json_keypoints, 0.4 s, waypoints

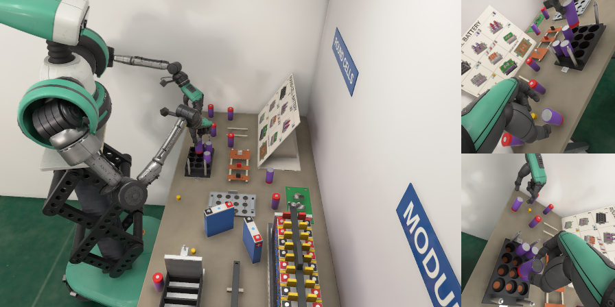R 415 29 942, 0 0 -100, 50 87 0, 14, tips 14 26 124, 15 65 125, 7 45 62, -10 43 56, -22 42 51. L 424 297 894, 1 -1 -100, -71 71 -1, 32, tips 16 -14 124, 15 -79 126, 6 -43 74, -10 -40 66, -21 -39 60. Base. Camera 322 -1040 1785, 16 74 -65, 98 -20 1
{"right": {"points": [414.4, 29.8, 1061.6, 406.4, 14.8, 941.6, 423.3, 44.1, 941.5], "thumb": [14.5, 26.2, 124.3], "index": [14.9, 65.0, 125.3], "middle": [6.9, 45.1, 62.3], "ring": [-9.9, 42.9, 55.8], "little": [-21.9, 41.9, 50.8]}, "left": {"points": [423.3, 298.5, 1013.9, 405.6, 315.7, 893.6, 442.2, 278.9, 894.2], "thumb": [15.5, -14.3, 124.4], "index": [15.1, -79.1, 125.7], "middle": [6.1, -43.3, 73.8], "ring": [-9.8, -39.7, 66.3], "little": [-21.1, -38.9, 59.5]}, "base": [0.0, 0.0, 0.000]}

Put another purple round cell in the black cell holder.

{"right": {"points": [413.9, 30.2, 1059.4, 408.7, 20.8, 939.4, 418.9, 38.4, 939.4], "thumb": [16.9, 44.3, 119.3], "index": [17.3, 46.6, 119.5], "middle": [6.9, 45.2, 62.4], "ring": [-10.0, 43.1, 55.6], "little": [-21.3, 41.0, 51.2]}, "left": {"points": [423.7, 298.2, 999.4, 408.1, 314.0, 879.3, 439.9, 281.4, 879.6], "thumb": [15.5, -19.3, 124.4], "index": [15.1, -74.1, 125.7], "middle": [6.6, -43.4, 73.9], "ring": [-9.9, -39.8, 66.3], "little": [-20.8, -38.8, 59.5]}, "base": [-0.5, -0.6, 0.000]}
